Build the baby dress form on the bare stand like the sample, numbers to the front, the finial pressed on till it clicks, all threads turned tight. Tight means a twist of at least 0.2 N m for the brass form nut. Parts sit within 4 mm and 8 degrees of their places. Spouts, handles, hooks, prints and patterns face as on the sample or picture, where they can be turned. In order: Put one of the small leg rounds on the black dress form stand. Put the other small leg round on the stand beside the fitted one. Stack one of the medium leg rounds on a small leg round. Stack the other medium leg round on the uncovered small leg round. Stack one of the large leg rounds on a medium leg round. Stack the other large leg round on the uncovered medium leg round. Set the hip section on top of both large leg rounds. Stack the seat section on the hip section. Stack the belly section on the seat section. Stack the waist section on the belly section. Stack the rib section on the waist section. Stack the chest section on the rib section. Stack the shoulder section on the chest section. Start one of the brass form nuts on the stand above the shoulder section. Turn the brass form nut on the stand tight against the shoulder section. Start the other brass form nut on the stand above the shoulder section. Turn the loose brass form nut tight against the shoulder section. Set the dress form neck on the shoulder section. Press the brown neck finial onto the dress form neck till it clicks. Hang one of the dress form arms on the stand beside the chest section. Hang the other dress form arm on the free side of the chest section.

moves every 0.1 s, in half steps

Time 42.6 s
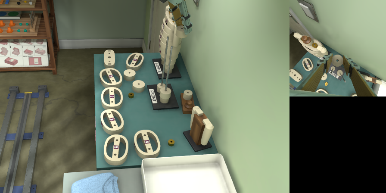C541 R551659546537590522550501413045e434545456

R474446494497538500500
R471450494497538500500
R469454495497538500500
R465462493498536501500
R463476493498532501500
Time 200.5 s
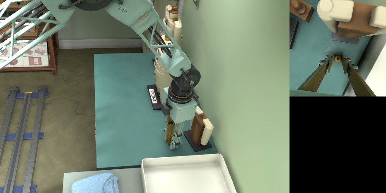C541 R544745463500600500539500408036e472572433

hold
hold
hold
hold
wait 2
R500478500
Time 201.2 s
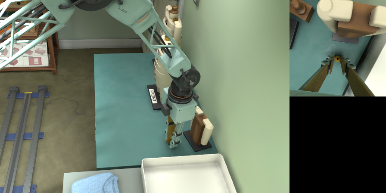C541 R544745463500600500539500408025e472572433

R498454501500498500500
R498430504500490500500
R500422507498482501500
R500428510498472501500
R500440510498464501500
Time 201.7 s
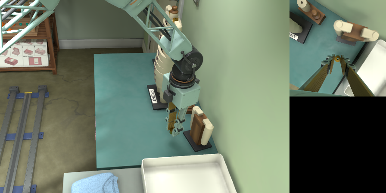C541 R544727465501600500553500415025e466562431

R500452510498462501500
R499454513500462503500
R499456513501460502500
R499458513500460500500
R501454514500462500500
